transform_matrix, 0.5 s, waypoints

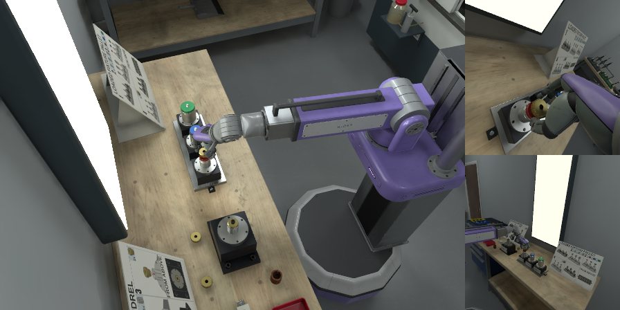R 660 -127 1002, -1 0 -100, 58 -82 -1, 41, tips 16 18 121, 24 74 123, 6 73 123, -8 28 65, -17 31 56. Base. Camera 767 658 2092, -15 -56 -82, -97 26 0
matrix: 0.818 0.576 -0.014 0.660 0.576 -0.818 0.001 -0.127 -0.011 -0.009 -1.000 1.002; gripper: 0.041; thumb: 0.016 0.018 0.121; index: 0.024 0.074 0.123; middle: 0.006 0.073 0.123; ring: -0.008 0.028 0.065; little: -0.017 0.031 0.056
base: 0.000 0.000 0.000

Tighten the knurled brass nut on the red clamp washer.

matrix: -0.213 0.977 -0.003 0.661 0.977 0.213 -0.004 -0.126 -0.003 -0.004 -1.000 1.003; gripper: 0.040; thumb: 0.015 0.020 0.122; middle: 0.006 0.075 0.123; ring: -0.008 0.030 0.074; little: -0.017 0.033 0.070
base: 0.000 0.001 0.000
